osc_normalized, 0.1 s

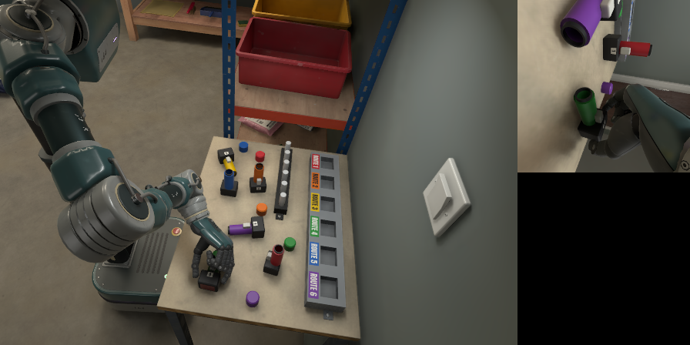R 372 -358 35, -13 -78 -62, 99 -16 0, 35, tips 15 11 124, 15 80 125, 6 43 75, -10 40 66, -22 39 60. Base. Camera 442 -678 786, 4 66 -75, 100 2 7

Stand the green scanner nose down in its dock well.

[0.002, 0.001, -0.005, 0.000, 0.000, 0.000, 0.36, 0.000, 0.000, 0.000, 0.000, -0.011, 0.000, 0.000, 0.000, 0.000, 0.000, 0.000, 0.000, 0.000, 0.000, 0.000, 0.000, 0.000, 0.000]
